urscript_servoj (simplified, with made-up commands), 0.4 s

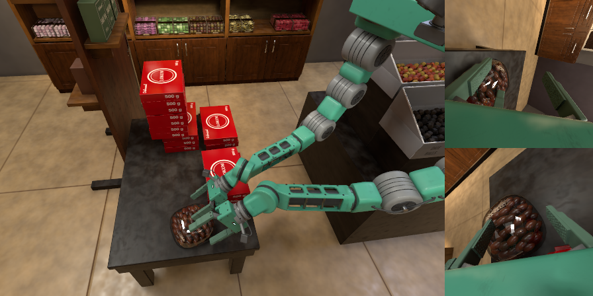R joints -4 4 14 71 -5 -42 -127, 666 -231 78, 80 -11 -59, -34 -89 -30, 104. L joints -30 19 27 43 -18 -42 123, 698 -83 158, 83 -15 -54, 48 -30 83, 104. Torso joints 10. Base. Camera 823 226 940, -34 -58 -74, -88 48 3
right: servoj([-0.0672, 0.0703, 0.2389, 1.2323, -0.0865, -0.7335, -2.2224])
right: rq_move(0)
left: servoj([-0.5182, 0.3272, 0.4690, 0.7533, -0.3064, -0.7386, 2.1553])
left: rq_move(0)
set_torso([0.010])
set_base([0.000, 0.000, 0.0000])

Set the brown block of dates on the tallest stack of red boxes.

right: servoj([0.0021, 0.1676, 0.2661, 1.1572, 0.1604, -0.8247, -2.3016])
left: servoj([-0.5254, 0.3946, 0.4020, 0.6936, -0.3761, -0.6787, 2.1857])
set_base([0.000, 0.000, -0.0003])
